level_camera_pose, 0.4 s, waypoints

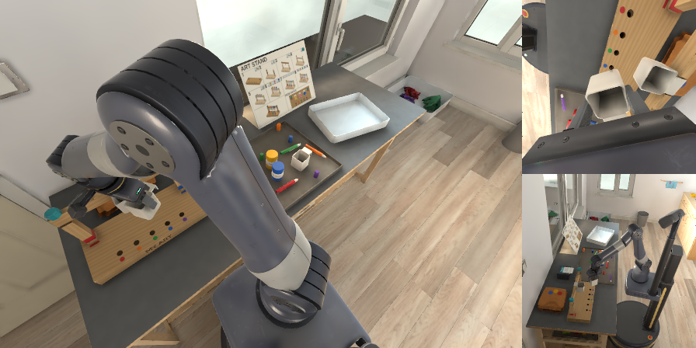R -324 537 308, 5 99 16, -96 0 29, 57. Base. Camera 784, 0 80 60, 100 0 0
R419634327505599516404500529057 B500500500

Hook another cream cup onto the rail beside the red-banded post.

R398633315493599515408500460050
